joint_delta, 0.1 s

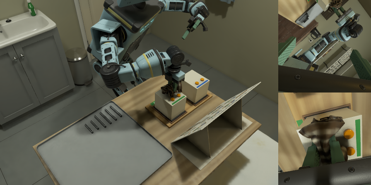R joints 121 58 -79 105 -86 101 -22, 497 -317 161, 0 -1 -100, 93 -35 0, 19. L joints 87 59 -51 124 -46 45 -107, 417 90 255, -4 -98 -20, 55 -19 81, 110. Torso joints 368. Base. Camera 840 -1192 1029, -38 61 -69, 86 50 -4

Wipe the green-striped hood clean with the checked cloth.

R496489503491497497504491 L501499499501499499502500 B500500500
